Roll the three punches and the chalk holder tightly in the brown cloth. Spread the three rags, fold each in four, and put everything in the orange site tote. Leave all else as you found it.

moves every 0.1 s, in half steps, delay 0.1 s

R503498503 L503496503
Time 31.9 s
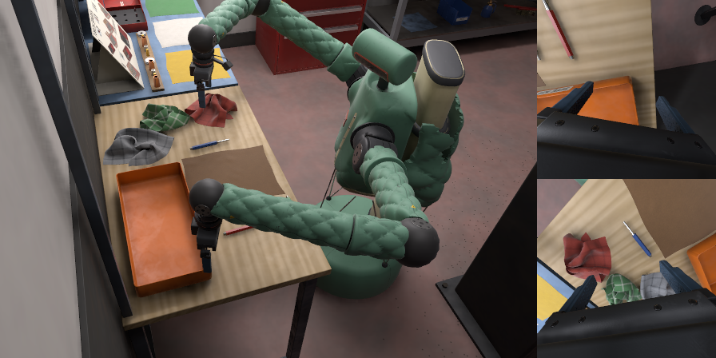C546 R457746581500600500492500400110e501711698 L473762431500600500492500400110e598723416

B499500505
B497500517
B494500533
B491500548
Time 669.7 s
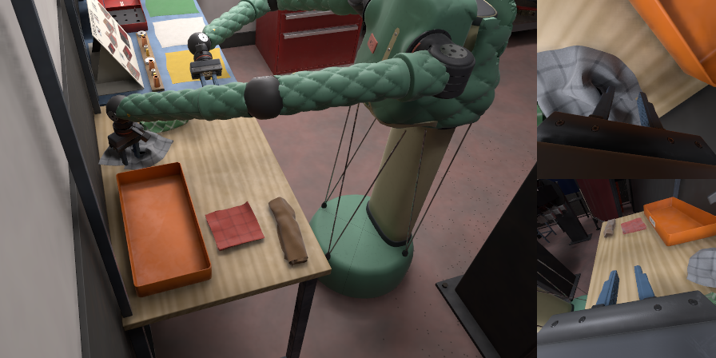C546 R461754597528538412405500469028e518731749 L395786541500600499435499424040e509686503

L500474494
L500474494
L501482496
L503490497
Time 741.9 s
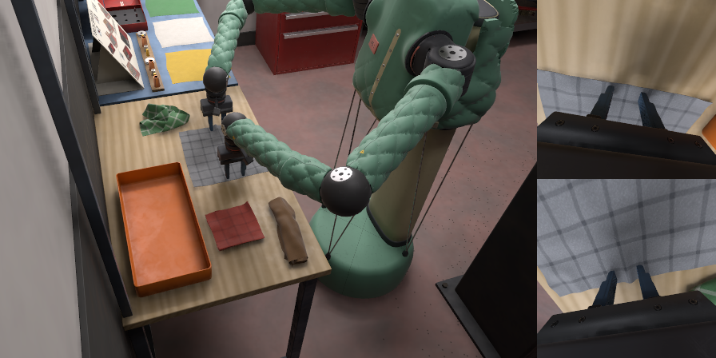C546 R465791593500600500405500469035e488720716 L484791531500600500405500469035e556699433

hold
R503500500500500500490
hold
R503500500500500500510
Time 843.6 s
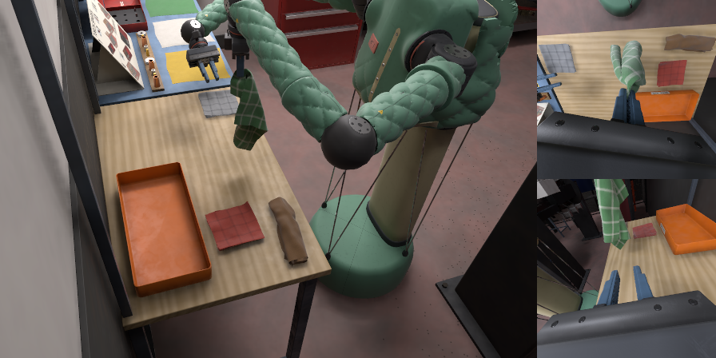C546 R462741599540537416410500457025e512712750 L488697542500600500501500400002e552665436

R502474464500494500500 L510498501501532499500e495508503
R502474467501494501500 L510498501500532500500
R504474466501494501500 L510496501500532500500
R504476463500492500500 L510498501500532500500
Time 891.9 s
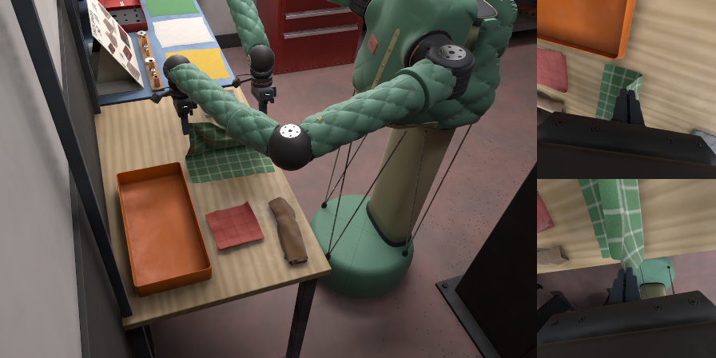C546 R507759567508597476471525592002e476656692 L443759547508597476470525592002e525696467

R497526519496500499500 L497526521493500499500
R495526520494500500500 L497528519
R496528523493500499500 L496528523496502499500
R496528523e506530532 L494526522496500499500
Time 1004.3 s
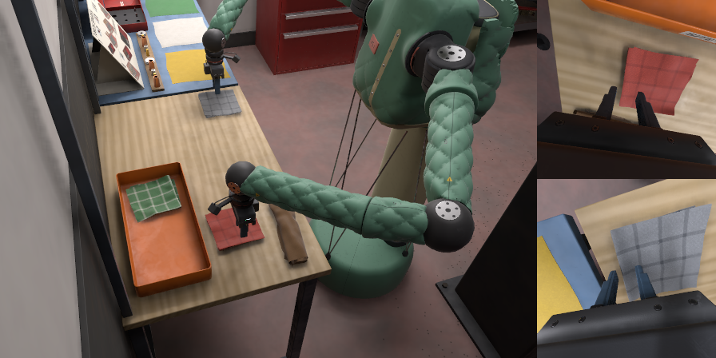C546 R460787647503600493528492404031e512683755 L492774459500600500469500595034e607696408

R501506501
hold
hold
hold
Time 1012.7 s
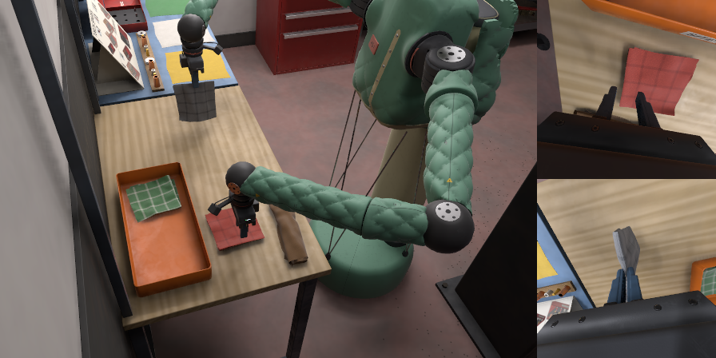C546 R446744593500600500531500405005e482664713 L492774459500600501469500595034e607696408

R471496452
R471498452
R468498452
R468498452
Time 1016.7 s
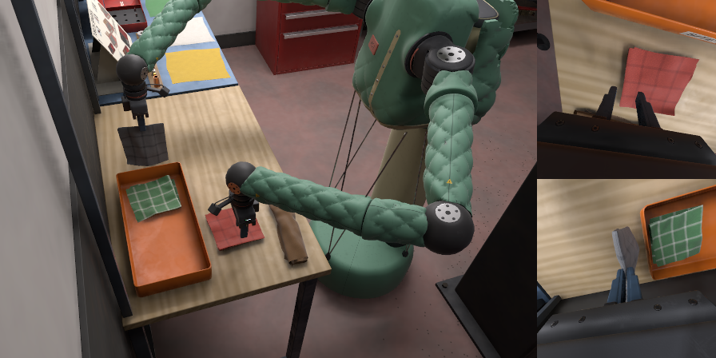C546 R410749538499600500531500405005e468671651 L492774459500600501469499595034e607696408

R505508488
R506510484504500501500
R506510484504500501500
R508510483504500501500
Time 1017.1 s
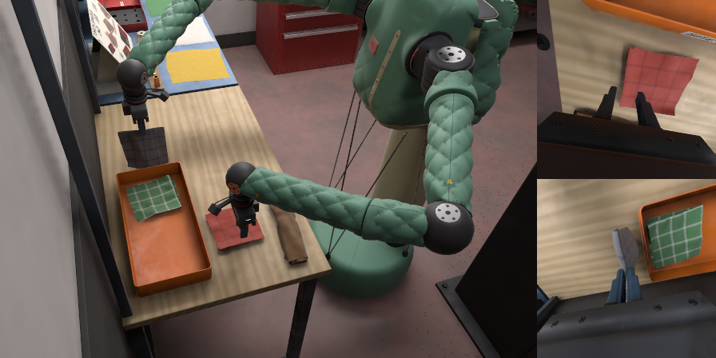C546 R410751536500600502531502405005e468672647 L492774459500600501469499595034e607696408

R508508483506500503500
R508508483506500503500
R508508483506500503500
R508508483506500503500
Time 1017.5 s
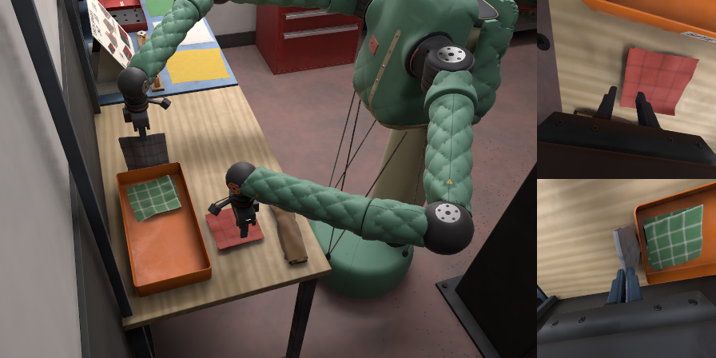C546 R411753531498600506531506405005e468672641 L492774459500600501469499595034e607696408

R508508483506500503500
R509508481506500503500
R509508481507500504500
R508506483507500504500
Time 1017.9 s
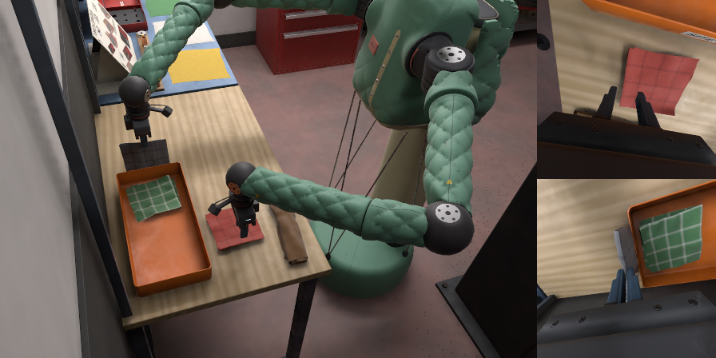C546 R413756527497599510530511405005e469673634 L492774459500600501469499595034e607696408

R509506481506500503500
R508506483506500503500e509518439
R510506482506500503500e511516443
R509506481506500503500e512518441
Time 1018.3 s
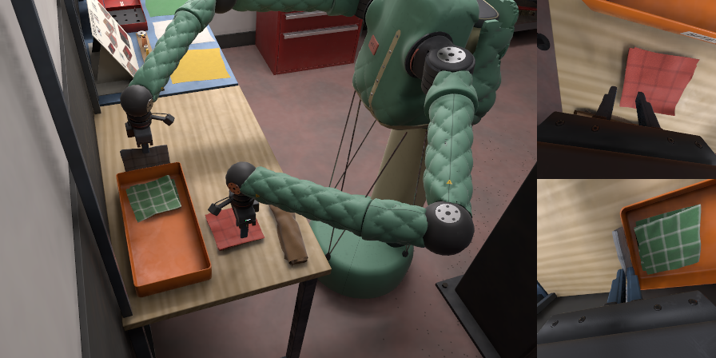C546 R414758523495599515530516406005e470674627 L492774459500600501469499595034e607696408

R509506481506500503500
R509506481507500501500
R508504483506500503500
R509506481506500503500
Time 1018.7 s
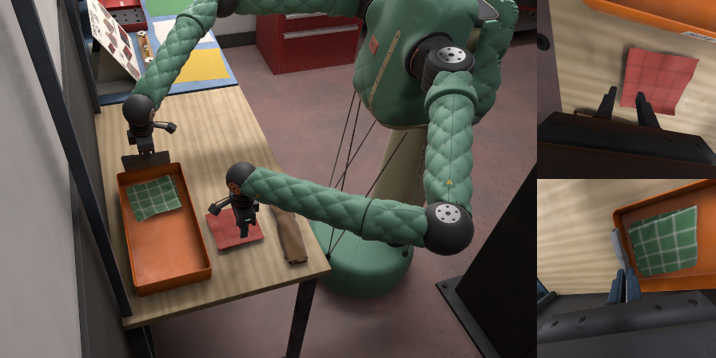C546 R416760518494598520530521407005e472674620 L492774459500600501469499595034e607696408

R509506484506500503500
R509506481506500503500
R509504481506500503500
R509504481506500503500
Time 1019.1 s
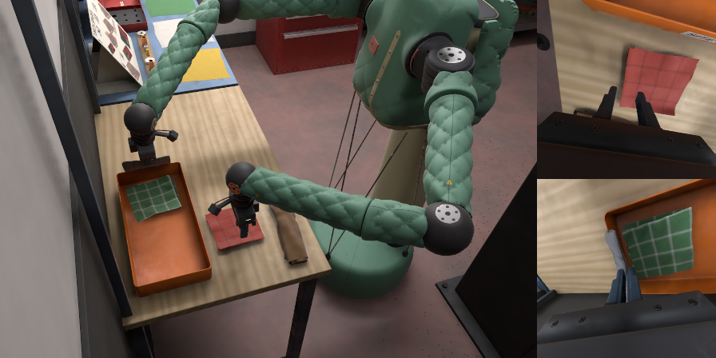C546 R417762514493597524530525408005e474676613 L492774459500600501469499595034e607696408

R508504483506500503500
R505502491
hold
hold
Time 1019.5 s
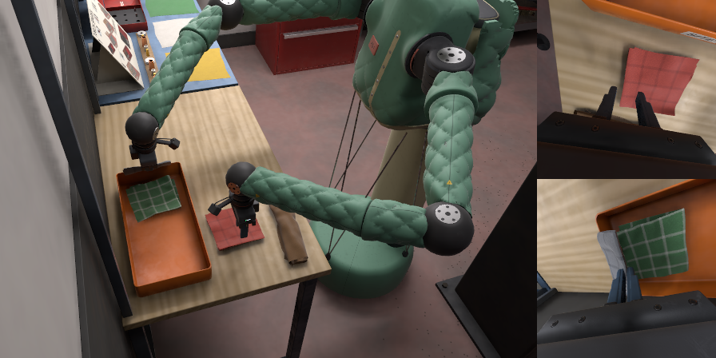C546 R418763509491596528529529409005e476677607 L492774459500600501469499595034e607696408

hold
hold
hold
hold
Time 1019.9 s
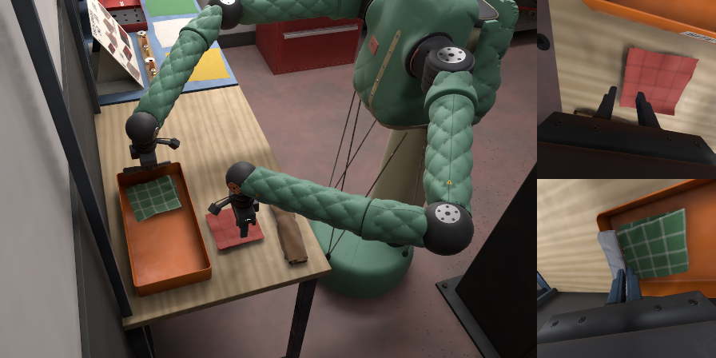C546 R418763510491596528529529409005e476677607 L492774459500600500469500595034e607696408

R505500494503500500500
R508504485504500501500
R510506480506500503500
R509506481506500503500
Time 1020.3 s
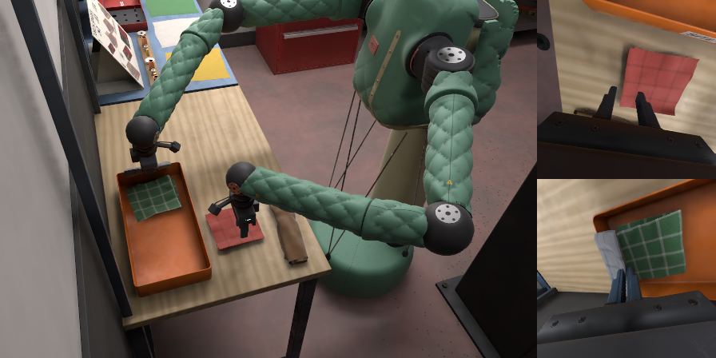C546 R419764507491595530529531409005e477678604 L492774459500600501469499595034e607696408

R510506482506500503500
R510506482
R509506481503500503500
R508506483506500503500
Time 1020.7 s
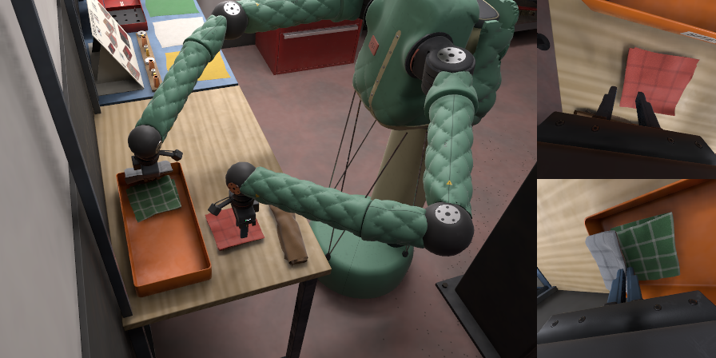C546 R420766503490594533529534410005e480680597 L492774459500600501469499595034e607696408

R510506482506498503500
R509506481506498503500
R508508483
R509510484504500501500
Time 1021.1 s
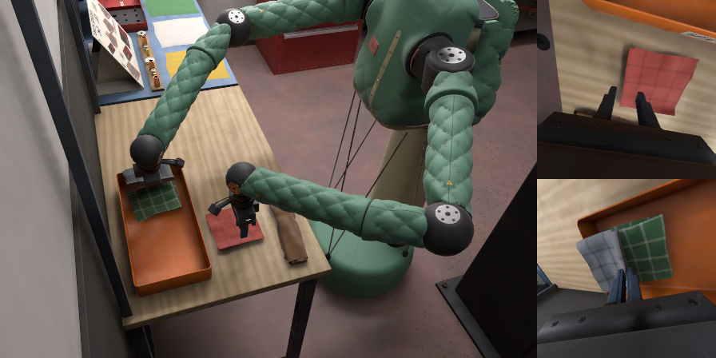C546 R422768498489592536529538412005e483683590 L492774459500600501469499595034e607696408

R509512487506500503500
R508514488506500503500
R508514488504500504500
R508514488503500503500
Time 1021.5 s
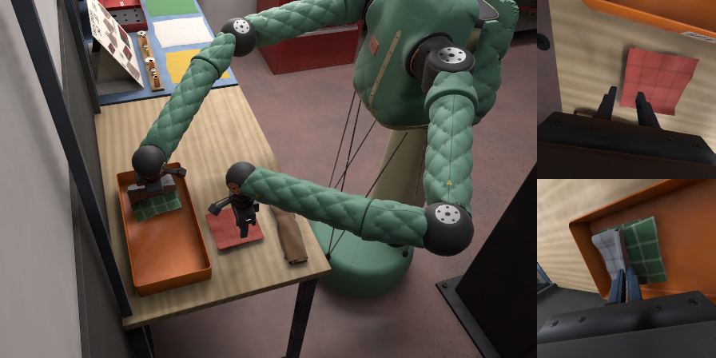C546 R423772494488591540528542414005e487686583 L492774459500600501469499595034e606696408

R511514488504500501500
R509514490506500503500
R508516491506500503500
R508518494506500503500
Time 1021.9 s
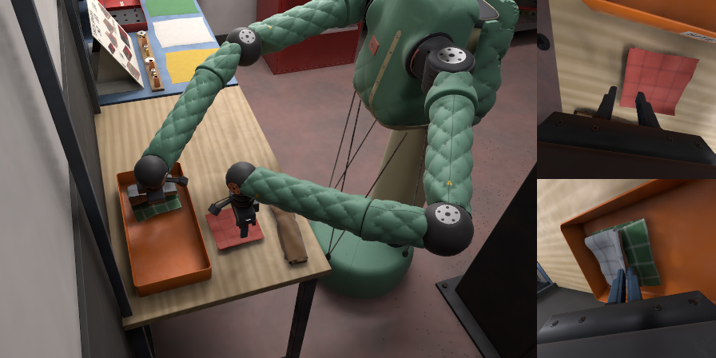C546 R424775491486589543528545415005e492691577 L492774459500600501469499595034e606696408

R507520498504500501500
R507518501506500503500
R507518501
R511516502503498503500e562568440
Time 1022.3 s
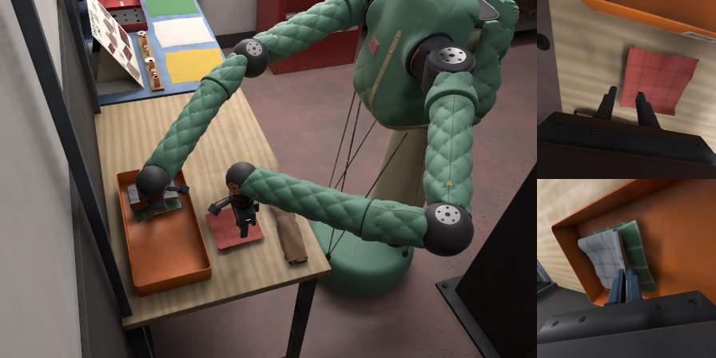C546 R425780489486587546527549417005e497696570 L492774459500600501469499595034e606696408

R513508501e554572452 Le487506502
Re549576461
R508506515503500500500e548570462
R505504521e545544459
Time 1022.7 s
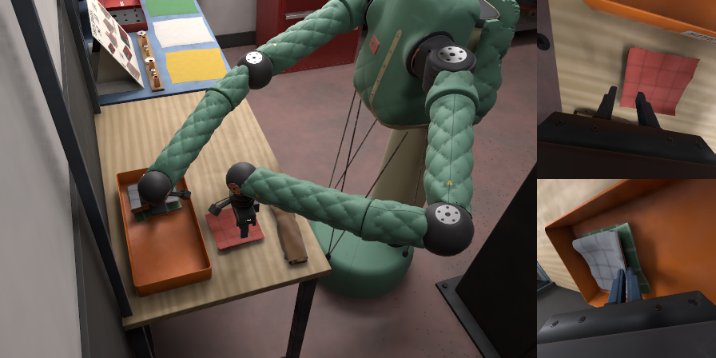C546 R425782487485587547527549417005e501706568 L492774459500600501469499595034e606696408

hold
hold
hold
hold
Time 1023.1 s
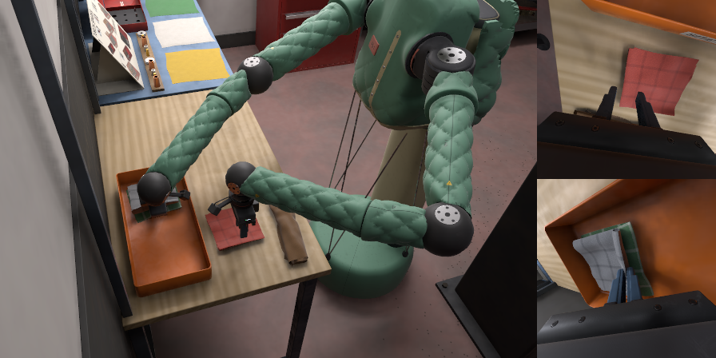C546 R425783488485586548527550418005e501711569 L492774459500600501469499595034e606696408

hold
R508496510500502500510
R509496511500500500509
hold
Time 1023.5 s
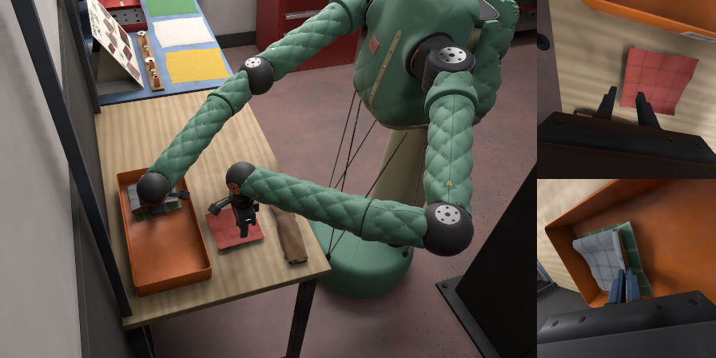C546 R425783488486586548527550418009e502711568 L492774459500600501469499595034e606696408

hold
hold
hold
hold
R507494507497502500500
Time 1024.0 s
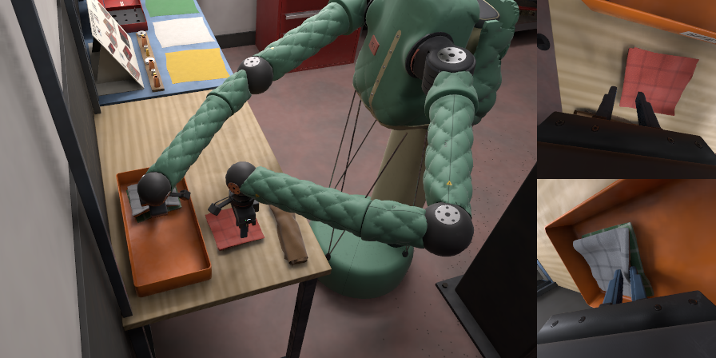C546 R425783489485586548527550418014e501711569 L492774459500600501469499595034e606696408

R507492504496502499500
R510490498490500499500
R512488495486500498500
R510484495483500495500
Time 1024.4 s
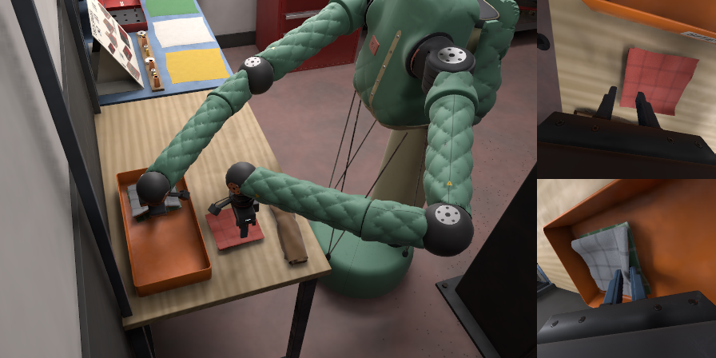C546 R425782487486588546527548416014e501711569 L492774459500600501469499595034e606696408

R511480491481500494500
R511478491481500494500
R510478492483500495500
R510478492486500495500
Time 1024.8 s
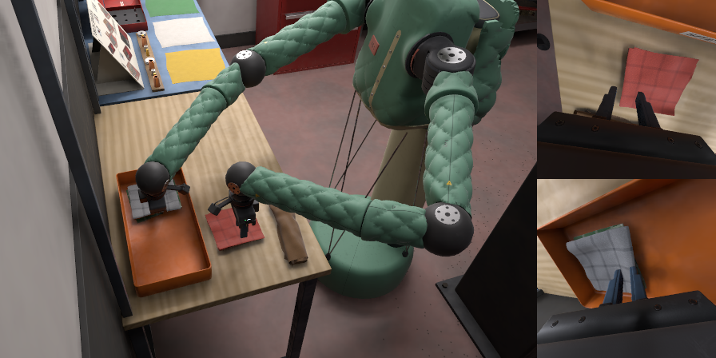C546 R426779484489593534528536411014e495710577 L492774459500600500469500595034e606696408

R507480495487502496500
R508484497490500496500
R504488501494500497500
hold
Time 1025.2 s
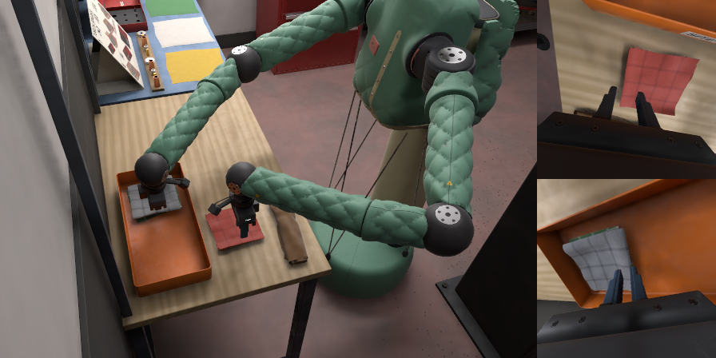C546 R427776483492596526529527408014e491710582 L492774459500600501469499595034e606696408

hold
hold
R505484510497500500526 L503496503500500500497
R508470515496500499500 L503498503
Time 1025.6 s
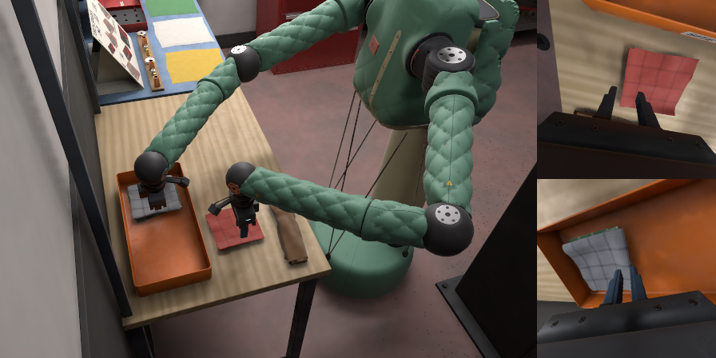C546 R427776482492597525529526408014e491709582 L492774459500600501469499595034e606696408

R511448526493500499500 L502498504
R517434534491500498500 L502500504
R519430544490500496500 L504502504500498500500
R523438550490500496500 L504502504
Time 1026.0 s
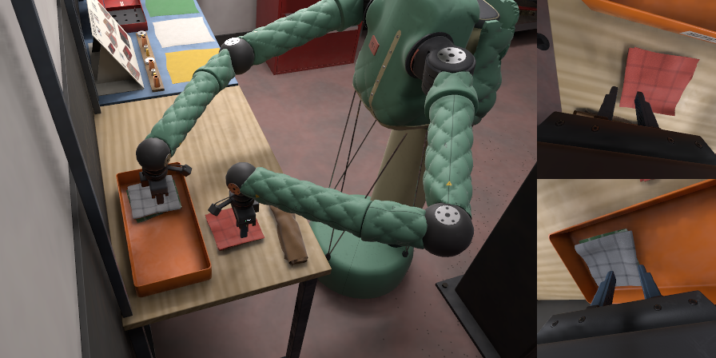C546 R429767486492598521529522407040e484707593 L492775459500600501469499595031e606697408

R524448557491500495500 L503502503503498500500
R523458564e480514558 L501504501
R522464571497500497500e481512563 L503504500
R523468577494500497500e478506572 L501504501501500501500
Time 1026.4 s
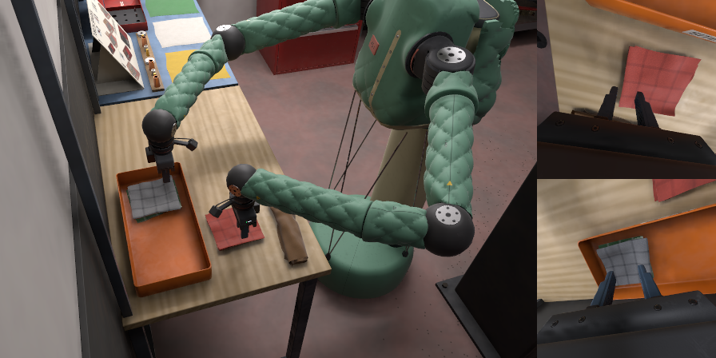C546 R434756498494599515530516406040e477707611 L493776459500600502468498595031e607697408

R520466585e476482583 L501504501
R522470589497500497500e479478583 L503504503
R522472592497500497500 L503504503501498501500
R523476594496500496500e486486587 L501504501
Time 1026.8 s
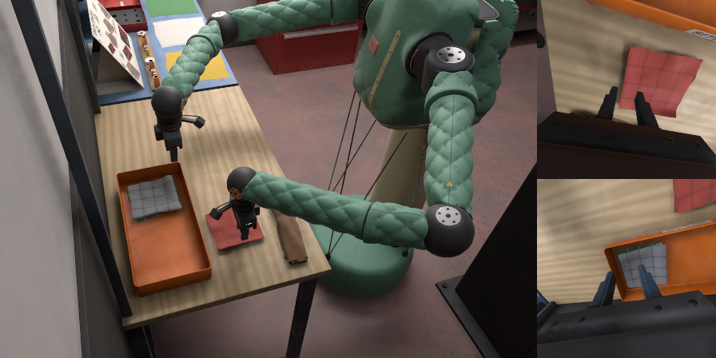C546 R438750514495599511530513406040e471705631 L493777459500600503468497595031e608698407

R522480595496502496500e488472591 L501504501
R521480597496502496500 L501504501
R524484596497500497500 L501504501501500501500
R524486596497500497500 L501506501
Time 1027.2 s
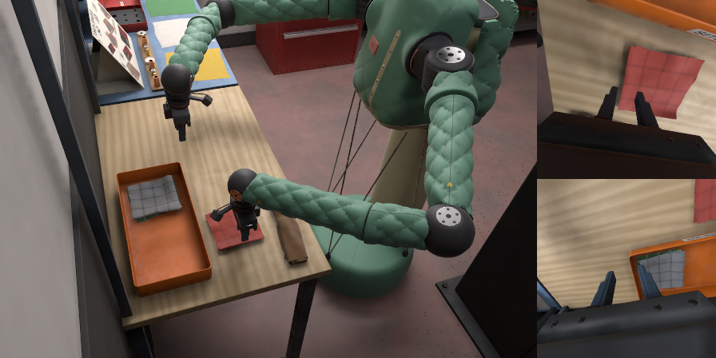C546 R442746533496600508530509405040e468700653 L493779459499600504467496594031e608699407

R522488592497502497500 L503504503501498501500
R522490589497504497500 L502504504
R524492586497506497500 L501504501
R525494589497506497500 L501504501
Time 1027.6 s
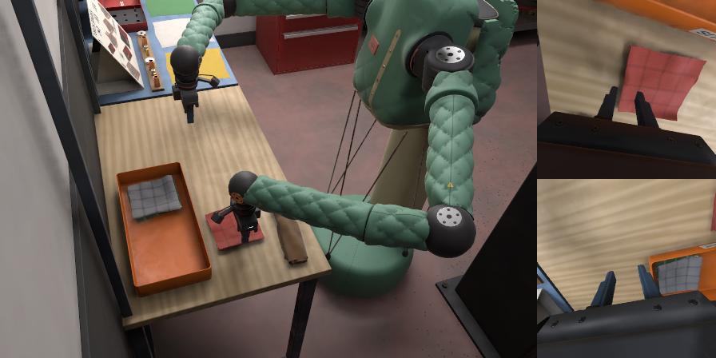C546 R447743552497600506529506404040e470701673 L493781459498600505466495594031e609699407

R523494588499506499500 L501504501501498499500
R523492591499508499500 L501504501
R523492588499508499500 L501504501
R523494588497506497500 L503502503501500501500
